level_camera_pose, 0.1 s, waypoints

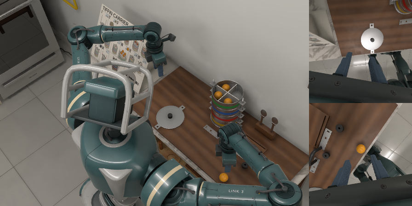R 153 1227 654, 1 100 0, -6 0 -100, 48. L -95 1105 1048, 1 100 -1, 37 -1 -93, 41. Base. Camera 1378, -8 78 62, 99 10 0
R538807413501600500494500400048 L476776512501600499537499407041 B500500500

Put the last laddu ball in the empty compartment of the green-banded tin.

R538823413501600500494500400048 L477776512
